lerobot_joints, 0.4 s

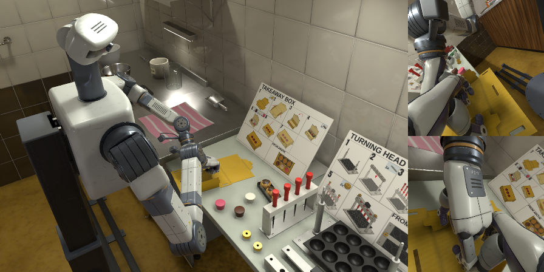R joints 14 10 -53 109 0 -77 31, 422 51 15, 0 1 -100, 90 44 0, 50, tips 16 3 124, 15 91 125, 6 44 74, -9 40 66, -21 40 59. L joints 59 50 -98 103 117 -37 -79, 379 94 10, -4 -22 -98, 19 96 -22, 28, tips 16 -18 107, 16 -77 107, 6 -44 74, -10 -40 66, -21 -39 60. Torso joints 795. Base. Camera -112 -909 953, 41 73 -55, 85 -52 -6
{"right_j1.pos": 14.4, "right_j2.pos": 9.7, "right_j3.pos": -52.8, "right_j4.pos": 109.2, "right_j5.pos": -0.2, "right_j6.pos": -77.1, "right_j7.pos": 30.6, "right_grip.pos": 52, "right_thumb_x.pos": 15.9, "right_thumb_y.pos": 2.7, "right_thumb_z.pos": 124.3, "right_index_x.pos": 15.4, "right_index_y.pos": 91.3, "right_index_z.pos": 125.1, "right_middle_x.pos": 6.3, "right_middle_y.pos": 43.7, "right_middle_z.pos": 74.3, "right_ring_x.pos": -9.5, "right_ring_y.pos": 40.3, "right_ring_z.pos": 65.6, "right_little_x.pos": -21.3, "right_little_y.pos": 39.6, "right_little_z.pos": 59.2, "left_j1.pos": 59.1, "left_j2.pos": 50.2, "left_j3.pos": -98.3, "left_j4.pos": 102.9, "left_j5.pos": 116.9, "left_j6.pos": -36.6, "left_j7.pos": -78.5, "left_grip.pos": 29, "left_thumb_x.pos": 16.5, "left_thumb_y.pos": -17.6, "left_thumb_z.pos": 106.5, "left_index_x.pos": 16.3, "left_index_y.pos": -76.7, "left_index_z.pos": 107.3, "left_middle_x.pos": 6.2, "left_middle_y.pos": -43.7, "left_middle_z.pos": 74.5, "left_ring_x.pos": -9.5, "left_ring_y.pos": -40.0, "left_ring_z.pos": 66.3, "left_little_x.pos": -21.1, "left_little_y.pos": -39.0, "left_little_z.pos": 59.8, "t1.pos": 794.5, "forward.pos": 0.0, "left.pos": 0.0, "turn_left.pos": 0.0}

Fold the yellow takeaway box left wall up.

{"right_j1.pos": 14.2, "right_j2.pos": 9.7, "right_j3.pos": -53.1, "right_j4.pos": 108.4, "right_j5.pos": -0.5, "right_j6.pos": -76.6, "right_j7.pos": 30.6, "right_grip.pos": 53, "right_thumb_x.pos": 18.5, "right_thumb_y.pos": 2.0, "right_thumb_z.pos": 124.3, "right_index_x.pos": 15.6, "right_index_y.pos": 91.2, "right_index_z.pos": 126.2, "right_middle_x.pos": 6.3, "right_middle_y.pos": 43.7, "right_middle_z.pos": 74.4, "right_ring_x.pos": -9.5, "right_ring_y.pos": 40.6, "right_ring_z.pos": 65.5, "right_little_x.pos": -20.9, "right_little_y.pos": 39.6, "right_little_z.pos": 58.5, "left_j1.pos": 48.9, "left_j2.pos": 55.5, "left_j3.pos": -84.5, "left_j4.pos": 97.5, "left_j5.pos": 138.0, "left_j6.pos": -49.0, "left_j7.pos": -100.3, "left_grip.pos": 29, "left_thumb_x.pos": 15.6, "left_thumb_y.pos": -17.3, "left_thumb_z.pos": 105.6, "left_index_x.pos": 16.3, "left_index_y.pos": -76.8, "left_index_z.pos": 107.3, "left_middle_x.pos": 6.2, "left_middle_y.pos": -43.7, "left_middle_z.pos": 74.6, "left_ring_x.pos": -9.6, "left_ring_y.pos": -40.8, "left_ring_z.pos": 65.8, "left_little_x.pos": -20.9, "left_little_y.pos": -38.9, "left_little_z.pos": 59.7, "t1.pos": 794.1, "forward.pos": 0.0, "left.pos": -0.1, "turn_left.pos": 0.0}
